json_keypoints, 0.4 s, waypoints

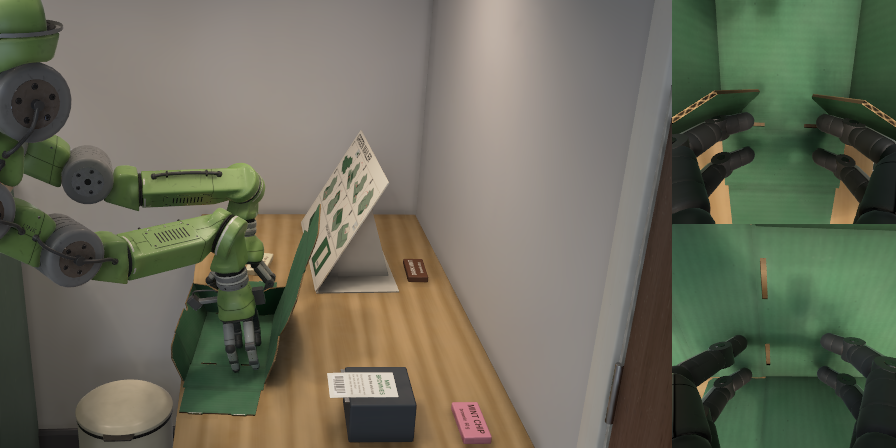R 458 -128 18, 15 -7 -99, 44 90 1, 68, tips 19 -42 144, 18 42 144, -18 42 144, -18 -42 144. L 522 54 29, -8 -15 -99, -88 48 0, 54, tips 19 36 136, 18 -35 136, -18 -36 136, -18 36 136. Base. Camera -105 -1445 861, 46 81 -37, 88 -48 4
{"right": {"points": [439.5, -119.8, 136.5, 438.5, -167.7, 17.9, 477.5, -88.5, 18.5], "thumb": [18.6, -41.9, 143.9], "index": [18.4, 42.4, 143.7], "middle": [-18.4, 41.8, 144.0], "ring": [-18.4, -41.6, 144.2]}, "left": {"points": [531.6, 71.9, 147.0, 489.5, 71.8, 28.6, 554.9, 36.1, 28.8], "thumb": [18.5, 35.9, 136.1], "index": [18.4, -34.5, 135.9], "middle": [-18.4, -36.2, 135.9], "ring": [-18.4, 36.2, 136.0]}, "base": [0.0, 0.0, 0.000]}

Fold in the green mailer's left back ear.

{"right": {"points": [436.7, -119.5, 124.1, 436.6, -166.9, 5.9, 474.0, -90.9, 5.8], "thumb": [18.5, -37.9, 144.0], "index": [18.4, 42.5, 145.2], "middle": [-18.4, 41.6, 144.1], "ring": [-18.4, -41.9, 144.2]}, "left": {"points": [548.1, 118.9, 173.8, 505.1, 118.9, 55.6, 571.4, 82.7, 55.6], "thumb": [18.8, 35.7, 135.3], "index": [18.4, -35.0, 136.0], "middle": [-18.4, -35.9, 135.6], "ring": [-18.4, 35.7, 135.6]}, "base": [0.0, -0.1, -0.001]}
